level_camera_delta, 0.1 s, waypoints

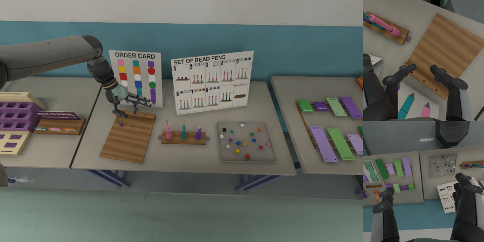R 512 227 251, 0 100 0, -100 0 4, 126, tips 0 -75 145, 23 74 147, 0 74 147, -23 74 147. L -242 616 416, 29 91 -28, -92 19 -34, 28, tips 0 23 145, 23 -102 129, 0 -22 147, -23 -102 129. Base. Head 2 59. Camera 763, 0 86 52, 100 0 0

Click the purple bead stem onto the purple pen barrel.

R500500500 L439515510509526508499t500500500i500500500m500499499r500501500 B501500499 E497499
